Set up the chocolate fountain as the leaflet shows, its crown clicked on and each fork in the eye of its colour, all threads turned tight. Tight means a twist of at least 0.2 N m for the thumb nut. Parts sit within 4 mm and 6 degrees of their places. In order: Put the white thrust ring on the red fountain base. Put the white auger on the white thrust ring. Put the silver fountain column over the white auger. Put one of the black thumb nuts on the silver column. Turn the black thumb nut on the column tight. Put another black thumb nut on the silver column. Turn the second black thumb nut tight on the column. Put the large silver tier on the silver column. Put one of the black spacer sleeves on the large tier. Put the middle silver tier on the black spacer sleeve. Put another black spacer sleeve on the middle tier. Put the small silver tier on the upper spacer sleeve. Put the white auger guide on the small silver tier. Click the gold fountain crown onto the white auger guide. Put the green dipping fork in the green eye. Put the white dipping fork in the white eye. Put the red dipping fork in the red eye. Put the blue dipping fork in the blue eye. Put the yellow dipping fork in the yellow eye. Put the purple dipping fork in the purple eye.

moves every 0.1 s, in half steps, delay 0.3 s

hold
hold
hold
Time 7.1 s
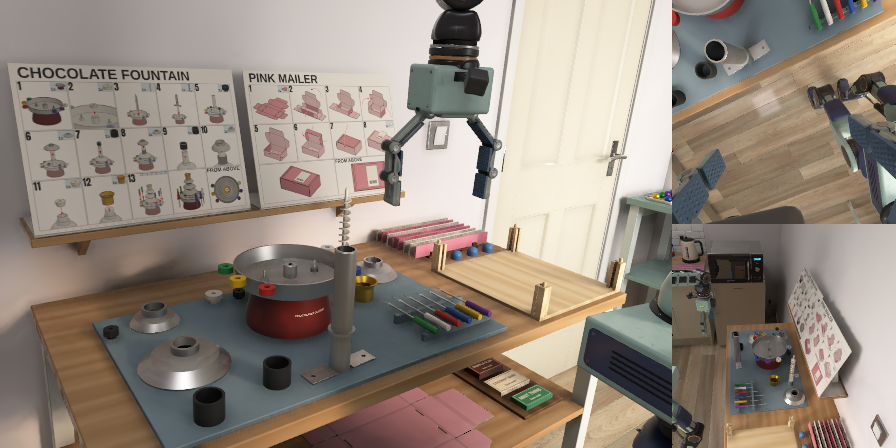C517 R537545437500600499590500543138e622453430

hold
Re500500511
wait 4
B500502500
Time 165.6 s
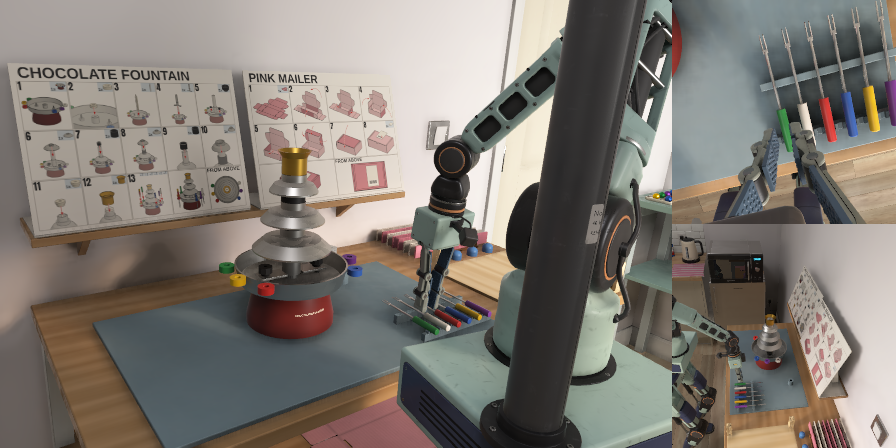C517 R547606489493599509581501558016e602474445

R499526504
R497534503
R497536503
R499528504
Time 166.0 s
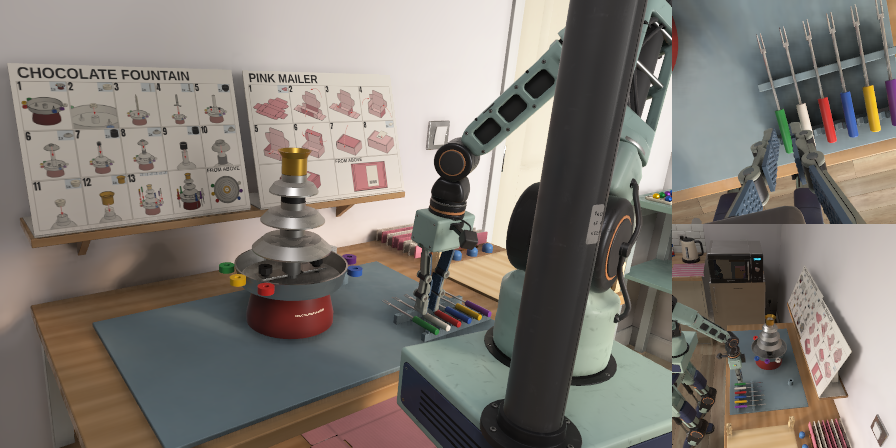C517 R547609489493599509582501558016e601476447

R499518504
R500512500
R500506500
R500504500
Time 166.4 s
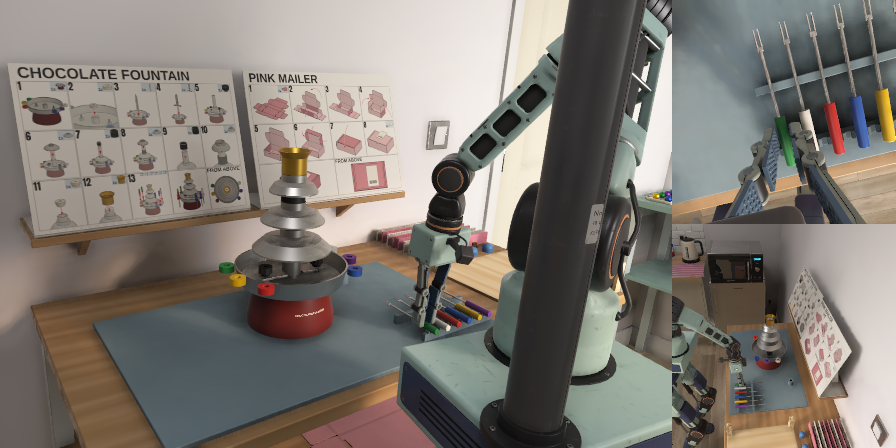C517 R547615490493599509582501558016e600478451

hold
hold
R500500500500500500483
hold
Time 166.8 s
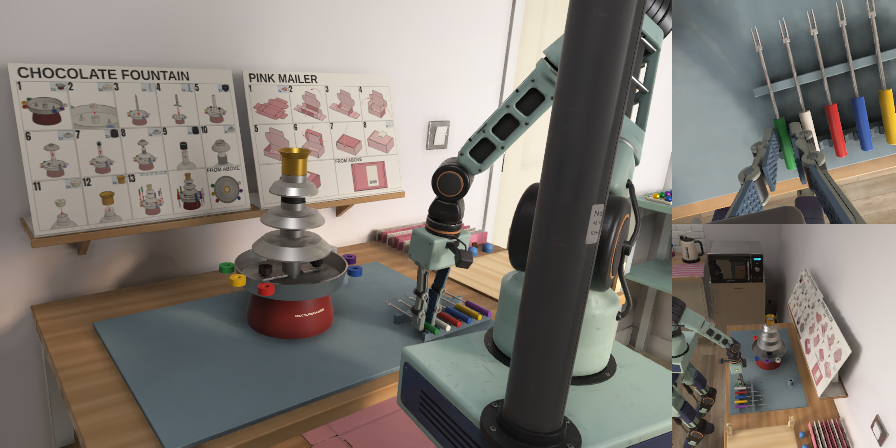C517 R547616490493599509582501558016e599479453

hold
hold
hold
hold
hold
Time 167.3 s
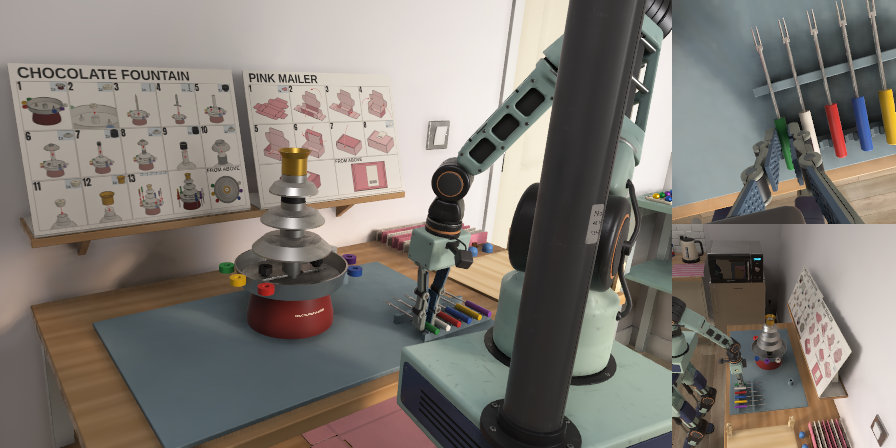C517 R547616490493599509582501558012e599479453

hold
R498482499e512496490
R498462499498500499500e517488477
R501438496494496498500e519480462
R498420493491488495500e518478458
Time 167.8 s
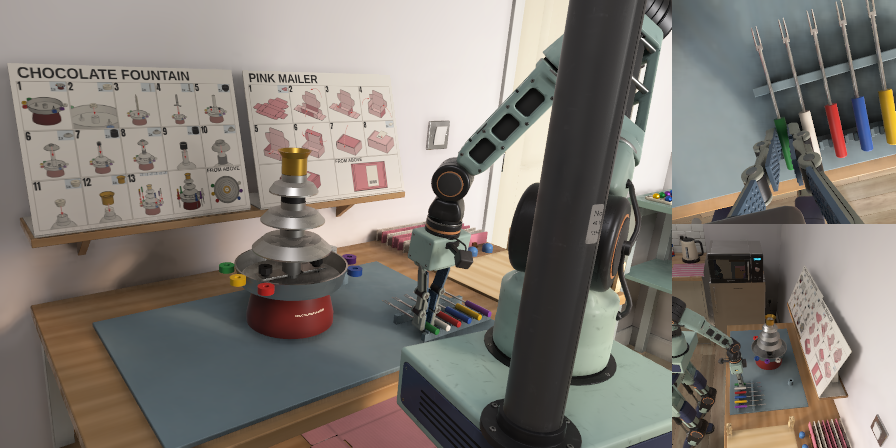C517 R547616490493599509582501558011e600479452

R493400485484474485500e510480467
R488388476478462479500e493486485
R476386472474454473500e471488504
R469388469473450469500e449490521
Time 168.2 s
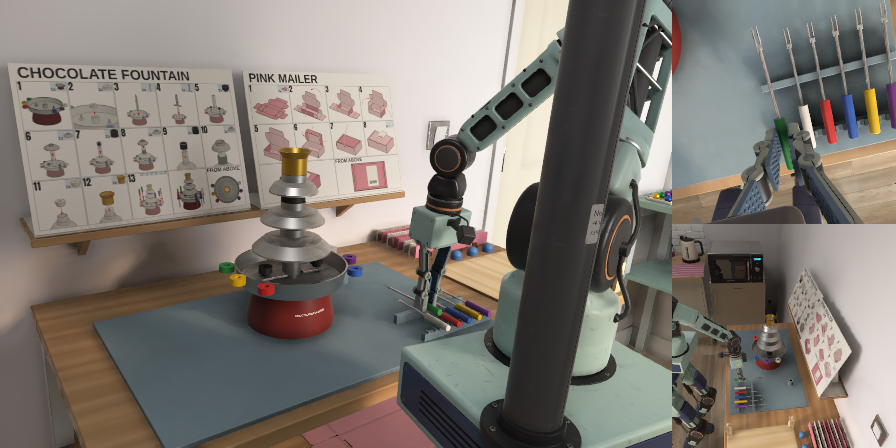C517 R546604489494600506579501561011e602475445

R460400470477450466500
R450412473479450464500
R437424474483450461500
R426436476487452461500e386518553
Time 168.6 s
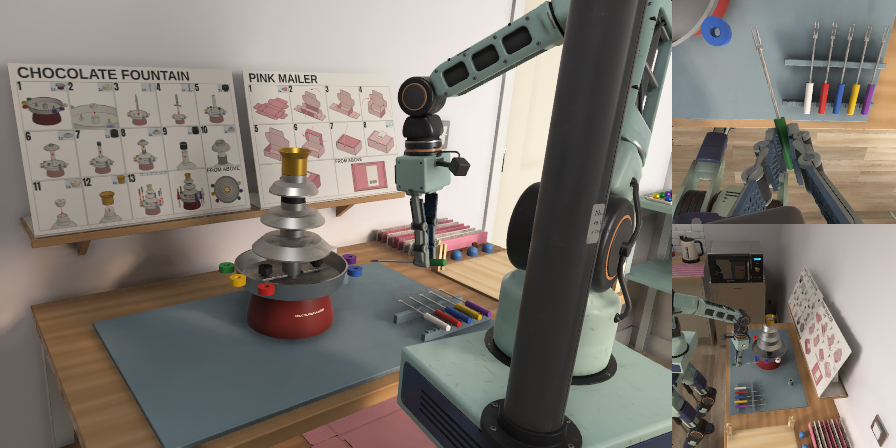C517 R542580484513599491556500583011e597472444

R412450477491452460500e373530552
R403464480496450460500e358540547
R389478483500450460500e341550536
R379488486502450460500e332554513
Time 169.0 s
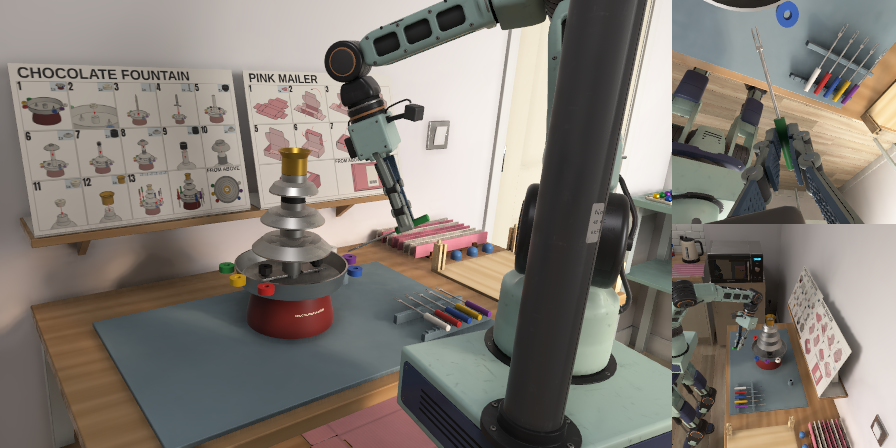C517 R530563479543590489523501597011e577472454

R385494493505454464500e335532467
R396496499508456469500e347508425
R402492505511458472500e363504403
R399490513515456471500e374516397
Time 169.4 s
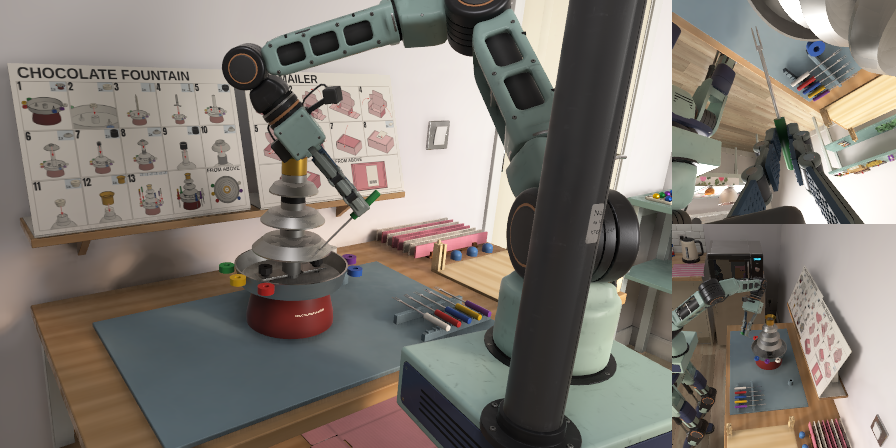C517 R504557475570571511482502598011e535484459

R396490520518454468500e386532401
R393488528523452468500e399546410
R390488535527450469500e411552413
R389490544528450470500e424554413
